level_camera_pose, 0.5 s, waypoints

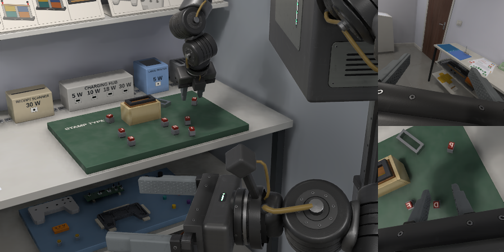R -1 614 1584, -12 84 53, 95 -5 29, 41. L -69 362 557, -97 7 21, 21 -1 98, 110. Camera 727, -1 41 91, 100 2 0
R500654646488584553595495529041 L483591389403507521521499598110

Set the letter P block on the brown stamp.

R505663679514576563598500479041 L482591389
